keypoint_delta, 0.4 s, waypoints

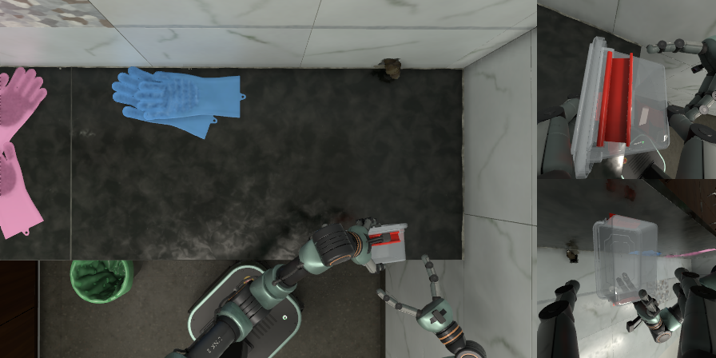R 365 1017 -252, -56 36 75, -80 0 -60, 126, tips 0 -75 145, 12 74 147, -12 74 147. L 289 998 -165, 62 78 -13, 13 -27 -95, 83, tips 0 53 145, 12 -47 147, -12 -48 146. Camera 1198, 1 100 0, 100 -1 0

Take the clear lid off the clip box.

R503483526502524490506524486t500500501i500500500m500500500 L510493509528489544492499500t500478499i500522498m500522498
